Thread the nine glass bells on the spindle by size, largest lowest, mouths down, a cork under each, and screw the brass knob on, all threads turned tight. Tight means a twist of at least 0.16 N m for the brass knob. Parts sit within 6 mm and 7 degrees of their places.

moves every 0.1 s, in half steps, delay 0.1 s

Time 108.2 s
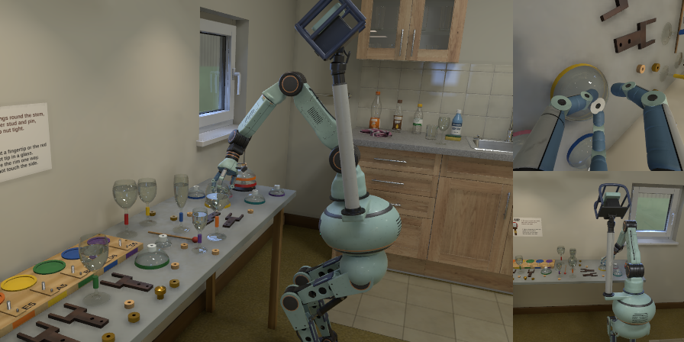C513 R465630698473583451412458478030t500491647i525514647m473516647e537514711

R500476500
R500450503
R504432510501502499500
R509420520501506499500
R514416534500508500500
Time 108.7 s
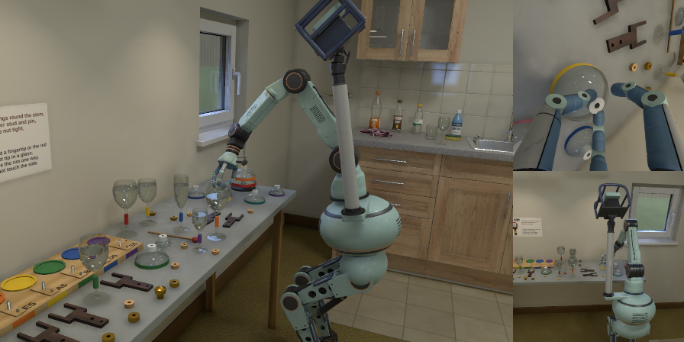C513 R465622699473583451412458478030t500489645i525514647m475515647e542510709

R519416547500510500500
R520416551500512500500
R520414551499514499500
R521416549499514499500
R523418551500512500500
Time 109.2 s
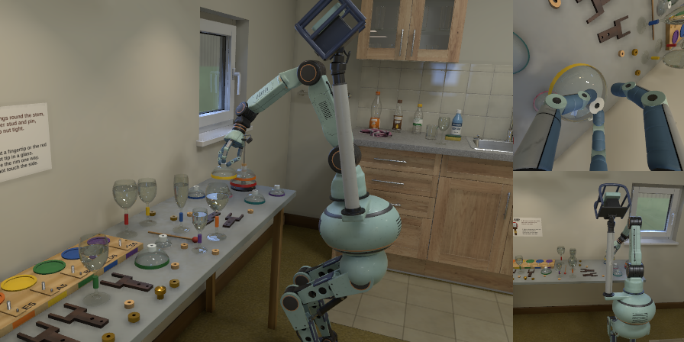C513 R470599711468583455410458487030t500489645i525514647m475515647e557502707

R521416552500510500500
R520416554500510500500
R519418552500510500500
R520416554500510500500
R521418552500508500500
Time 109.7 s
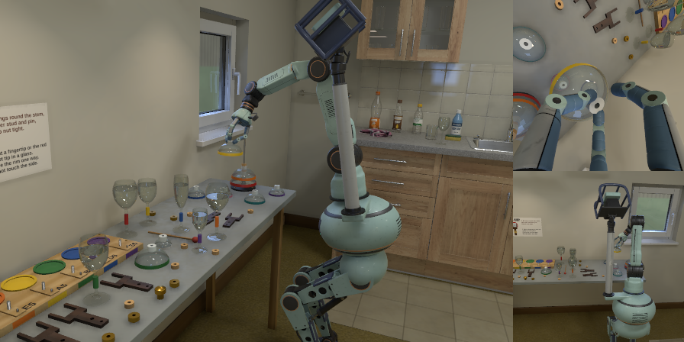C513 R476576725463583458409458497030t500489645i525514647m475515647e567498705

R520418554500508500500
R520418554500508500500
R520420557500508500500
R524426561
R526434568500502500500
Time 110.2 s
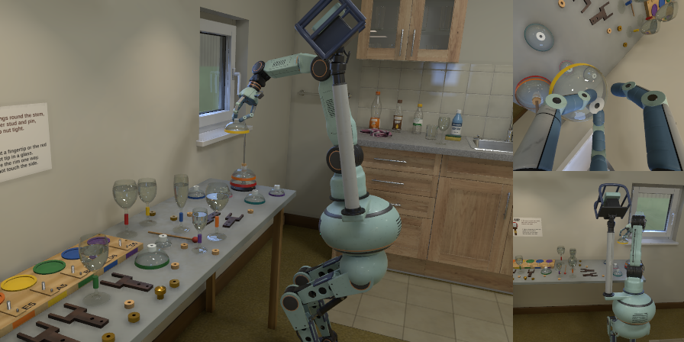C513 R481554740460583461409458504030t500489645i525514647m475515647e570497705

R527452581500498500500
R527478586500494500500
R524510581500494500500
R520536565500494500500
R511552537
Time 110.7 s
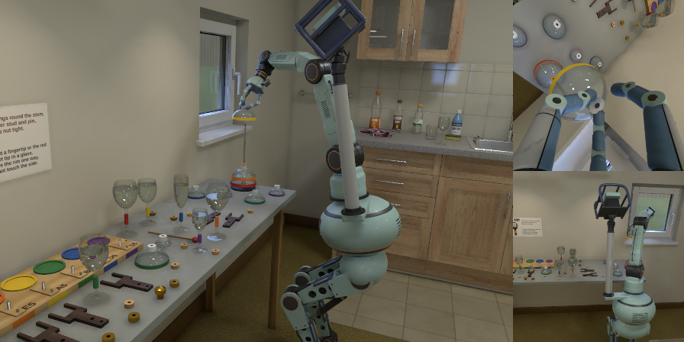C513 R489545761461583460409459502030t500489645i525514647m475515647e565501716

R504556513
R501550501
R500538500
R500522500
hold
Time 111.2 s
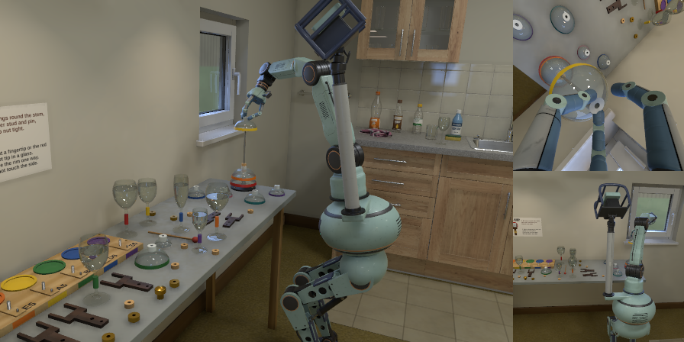C513 R490558765462583459409459501030t500489645i525514647m475515647e563502720

hold
hold
hold
R497500500499498499500
R496504499
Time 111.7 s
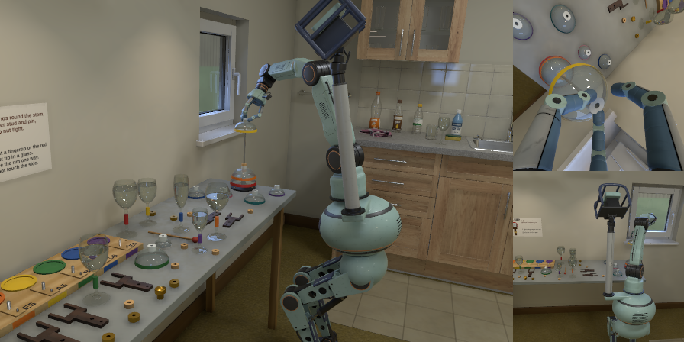C513 R490559765462583460409459501030t500489645i525514647m475515647e563502719

R499508499
R500510500
R500510500
R500512500
R500512500
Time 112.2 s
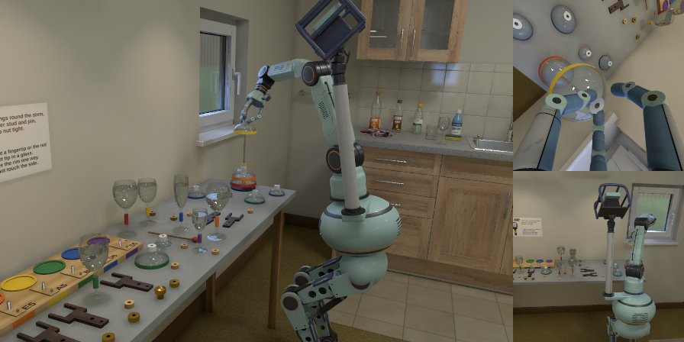C513 R490561765463583459409459500030t500489645i525514647m475515647e562503720

R501510501
R501510501
hold
hold
R500502500
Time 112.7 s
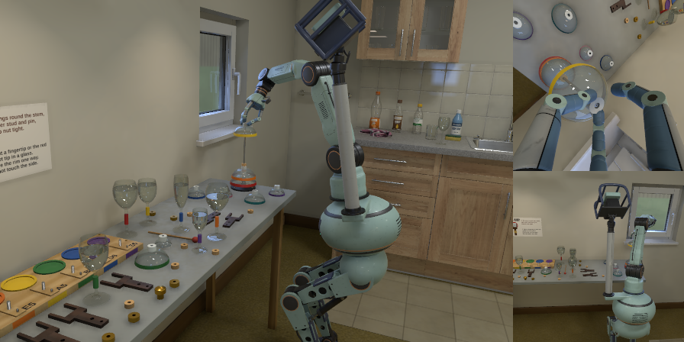C513 R490564765463583459409459500030t500489645i525514647m475515647e562503720

R500524500
R500548500
R500566500
R500572500
R500576500
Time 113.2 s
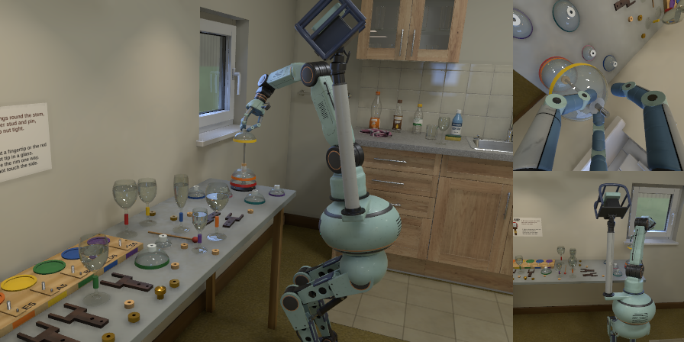C513 R490573765463583458409459500030t500489645i525514647m475515647e561504721

R500578500
R501578501
R501576501
R500574500
R500572500
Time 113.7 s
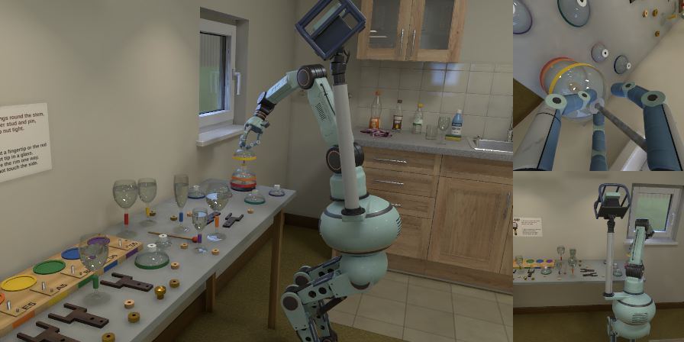C513 R490594766463583458409459500030t500489645i525514647m475515647e558507726

R500556500
R501538499
R500524500
R501516501
R501508501
